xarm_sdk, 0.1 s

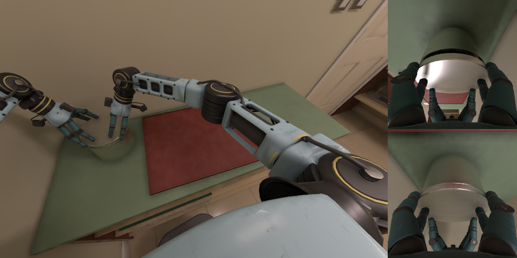R 596 90 136, 8 51 -85, -99 16 0, 112, tips 19 -66 131, 19 68 130, -19 55 134, -19 -56 134. L 611 189 144, -6 -38 -92, 99 -16 0, 112, tips 19 67 130, 19 -68 130, -19 -59 133, -19 60 133. Base. Camera 124 -33 566, 56 -28 -78, -45 -89 0
right.set_servo_cartesian([596.2, 90.3, 135.8, -179.7, 31.3, -98.8])
right.set_gripper_position(850)
right.move_thumb(18.8, -66.2, 130.8)
right.move_index(18.6, 67.8, 130.1)
right.move_middle(-18.6, 55.4, 133.7)
right.move_ring(-18.6, -56.1, 133.8)
left.set_servo_cartesian([611.2, 189.5, 143.5, 179.9, 22.3, 81.0])
left.set_gripper_position(850)
left.move_thumb(19.3, 67.4, 130.3)
left.move_index(18.6, -67.5, 130.4)
left.move_middle(-18.6, -58.7, 133.0)
left.move_ring(-18.6, 59.7, 133.1)
base.move(0.0, 0.0, 0.0)

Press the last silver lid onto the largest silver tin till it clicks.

right.set_servo_cartesian([596.7, 94.8, 134.2, -179.7, 31.5, -98.9])
right.set_gripper_position(784)
right.move_thumb(17.8, -63.7, 131.8)
right.move_index(19.6, 61.9, 132.1)
right.move_middle(-18.6, 58.6, 133.1)
right.move_ring(-18.6, -58.8, 133.2)
left.set_servo_cartesian([610.8, 190.3, 140.9, 179.8, 22.6, 81.0])
left.set_gripper_position(794)
left.move_thumb(18.3, 61.9, 131.8)
left.move_index(18.6, -59.8, 132.9)
left.move_middle(-18.6, -56.4, 133.4)
left.move_ring(-18.6, 57.4, 133.5)
base.move(0.0, -0.1, 0.0)
